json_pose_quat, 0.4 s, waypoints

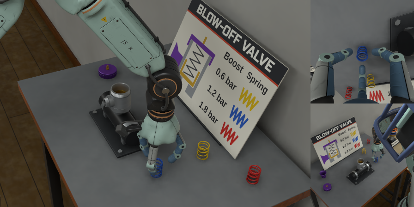R 428 -203 50, 0 0 -100, 77 64 0, 53, tips 0 -35 147, 30 17 146, -30 17 146. Base. Camera -30 -819 857, 45 63 -63, 83 -55 5
{"arm": {"position": [0.428, -0.203, 0.050], "rotation": [0.000, -0.424, -0.906, 0.000], "gripper": 0.053, "thumb": [0.000, -0.035, 0.147], "index": [0.030, 0.017, 0.146], "middle": [-0.030, 0.017, 0.146]}, "base": [0.000, 0.000, 0.000]}

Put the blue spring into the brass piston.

{"arm": {"position": [0.428, -0.203, 0.043], "rotation": [-0.001, -0.424, -0.906, 0.000], "gripper": 0.054, "middle": [-0.030, 0.018, 0.147]}, "base": [0.000, 0.001, 0.000]}
